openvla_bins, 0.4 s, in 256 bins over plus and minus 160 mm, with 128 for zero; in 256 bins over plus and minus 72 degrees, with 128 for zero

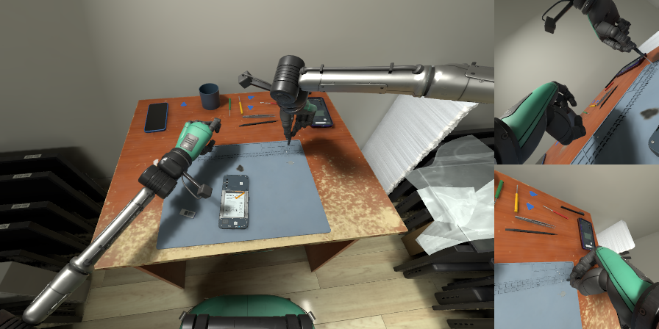R 118 -89 579, 3 69 72, 51 -63 59, 0, tips 13 38 125, 21 48 122, 4 54 123, -9 33 67, -19 34 62. L -93 -85 608, 26 -20 94, -38 88 29, 10, tips 17 -29 107, 18 -65 108, 6 -43 74, -10 -40 66, -21 -40 60. Base. Head 0 44. Camera 1258, 0 -60 -80

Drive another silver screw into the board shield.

128 127 126 128 127 127 1 128 128 128 128 128 128 128 128 128 128 128 128 128 128 128 128 128 128 128 128 128 27 128 128 128 128 128 128 128 128 128 128 128 128 128 128 128 128 128 128 128 128
